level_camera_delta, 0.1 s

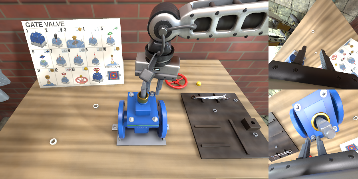R 60 316 276, 0 100 0, -98 0 19, 20. L -284 202 183, 0 100 0, -50 0 87, 43. Base. Head 0 49. Camera 476, 0 75 66, 100 0 0

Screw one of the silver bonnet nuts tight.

R497500500500446500500 L500500500
